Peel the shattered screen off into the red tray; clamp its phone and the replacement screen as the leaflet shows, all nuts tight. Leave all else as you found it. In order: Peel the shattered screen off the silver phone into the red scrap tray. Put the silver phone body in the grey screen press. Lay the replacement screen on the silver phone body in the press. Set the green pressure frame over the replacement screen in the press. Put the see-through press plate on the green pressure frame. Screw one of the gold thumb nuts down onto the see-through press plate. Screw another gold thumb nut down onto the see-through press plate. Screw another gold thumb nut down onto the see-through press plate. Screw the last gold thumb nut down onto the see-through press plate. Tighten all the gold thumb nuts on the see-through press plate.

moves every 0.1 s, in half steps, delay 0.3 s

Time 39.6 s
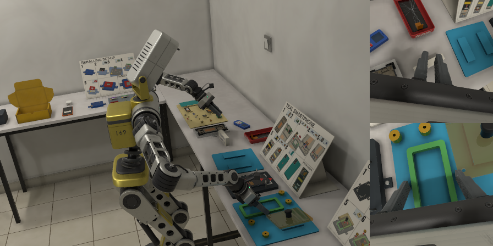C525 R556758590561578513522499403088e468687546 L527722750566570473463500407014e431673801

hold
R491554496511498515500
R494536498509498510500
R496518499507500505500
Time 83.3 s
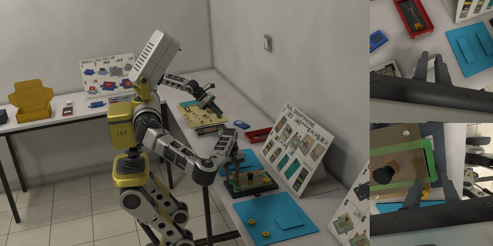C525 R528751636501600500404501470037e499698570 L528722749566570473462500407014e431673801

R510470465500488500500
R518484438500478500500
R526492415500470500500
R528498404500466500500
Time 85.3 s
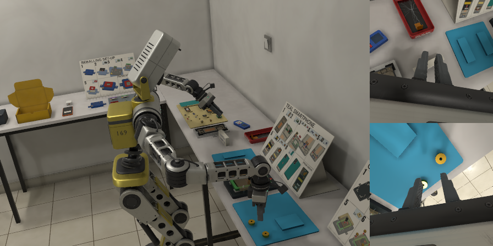C525 R549744553500600501476501403036e477684550 L528722749566570473463500407014e431673801

hold
hold
R500500500
hold
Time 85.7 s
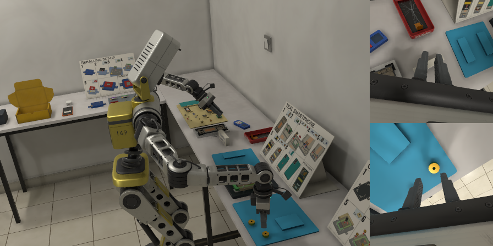C525 R550747550500600500479500402036e478685550 L528722749566570473463500407014e431673801

hold
R502516494e504498501
R504532489
R504540489
R503542493
R501536496
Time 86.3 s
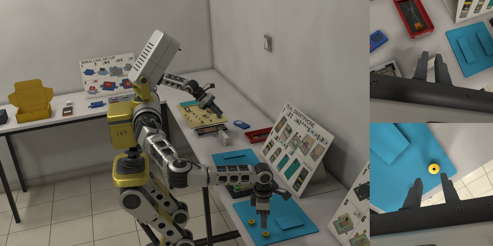C525 R550749549500600500479500402036e479685551 L528722749566570473463500407014e431673801

R500530500
R500522500
R500514500
R500506500
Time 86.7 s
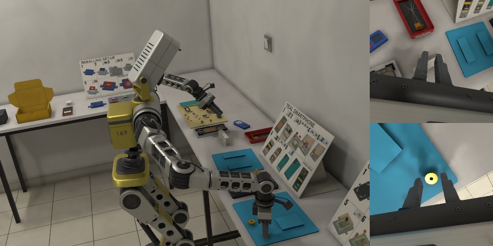C525 R551758548500600500479500402036e480688552 L528722749566570473463500407014e431673801

hold
hold
R500500500500500500483
hold
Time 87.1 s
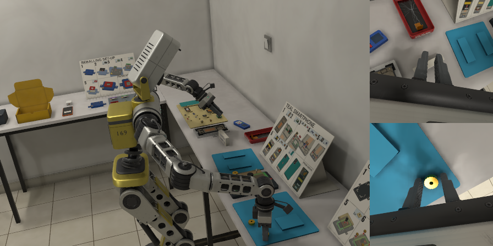C525 R551760548500600500479500402036e481688552 L528722749566570473463500407014e431673801

hold
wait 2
R500500500500500500493
R500500500500500500504
hold
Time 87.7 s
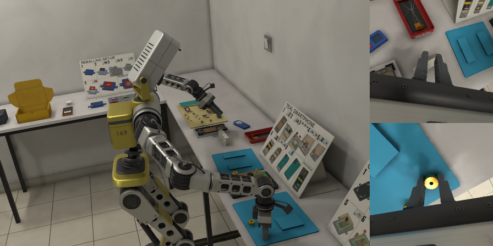C525 R551760548500600500479500402025e481689552 L528722749566570473463500407014e431673801

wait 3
R500474500
R499446502
R498420510500496500500
R496412526500488500500
R491434559500470500500
R485468591500454500500
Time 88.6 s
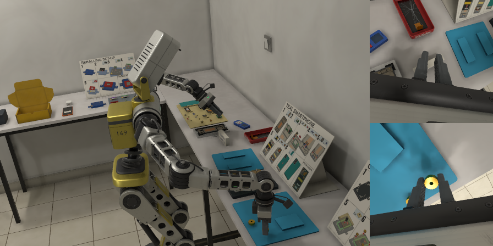C525 R550747550500600500481500402025e479685551 L528722749566570473463500407014e431673801

R483490607500446500500
R483498612501444503500
R482502614501444503500
R483502612502446501500
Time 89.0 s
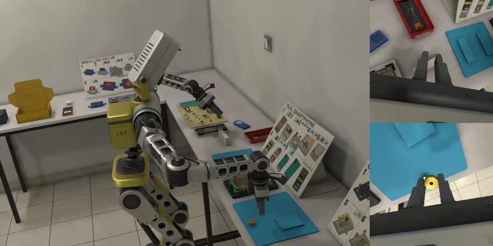C525 R548741566501600499510499401025e477683549 L528722749566570473463500407014e431673801

R481502611502446501500
R481500611502444501500e538508524
R484500610500446500500e546508531
R485502606500448500500
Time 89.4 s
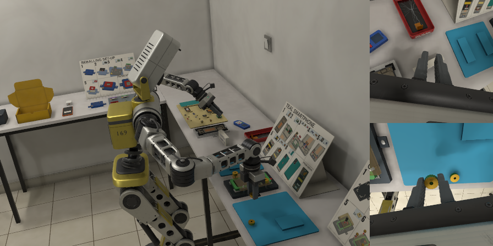C525 R544741590500600500550500413025e483686553 L528722749566570473463500407014e431673801

R485510591502454501500
R489520571502464501500
R492528542500480500500
R497530518500492500500
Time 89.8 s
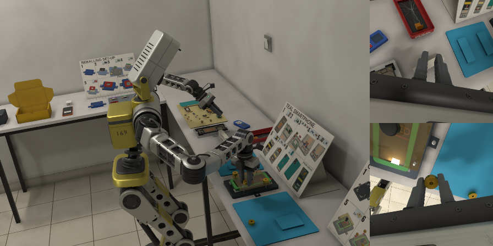C525 R541742613500600500579500439025e492688560 L528722749566570473463500407014e431673801

R500520504
hold
hold
hold
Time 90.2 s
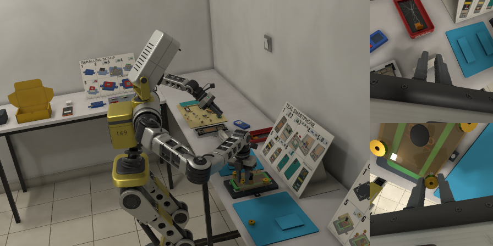C525 R540747619500600500585500447025e495691563 L528722749566570473463500407014e431673801

R499508497
R499516497500508500500
R501514498500548500500
R502506501500592500500
R500504500500612500500
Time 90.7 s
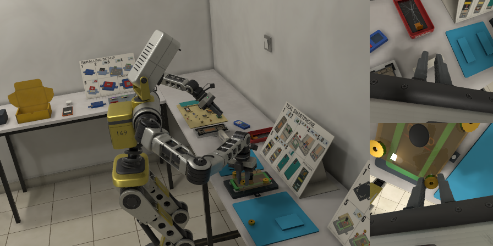C525 R540749618500600500581500441025e494692562 L528722749566570473463500407014e431673801

R500504500500616500500
R500504500500616500500
R500504500500616500500
R500504500500616500500e499504502
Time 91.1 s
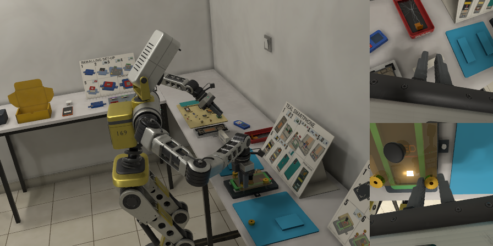C525 R540750619500600500522501402025e494694563 L528722749566570473463500407014e431673801

R501502498500616500500
R501502498500616500500
R501502498499616502500
R501502498499616502500
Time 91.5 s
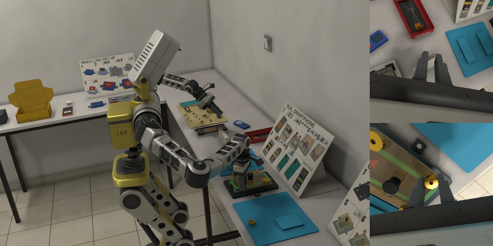C525 R540751619500600500440501420025e493695563 L528722749566570473463500407014e431673801

R501502498500608500500
R500502500500568500500
R500502500500524500500
R500502500500504500500
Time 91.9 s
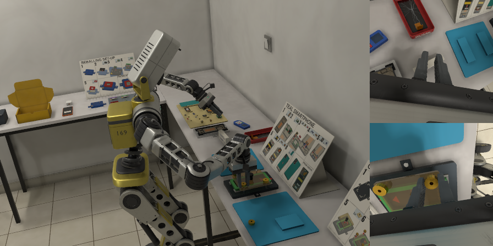C525 R540751618500600500400500492025e493698564 L528722749566570473463500407014e431673801

hold
R500502500500500500511
hold
hold
hold
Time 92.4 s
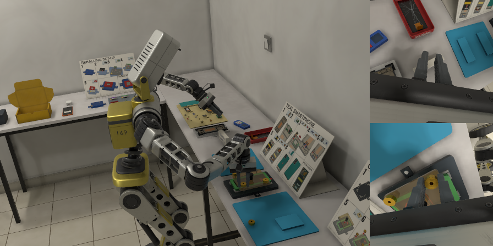C525 R540751618500600500400500504025e493698564 L528722749566570473463500407014e431673801

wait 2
R491502485
R481504473
R474502474
R467502487
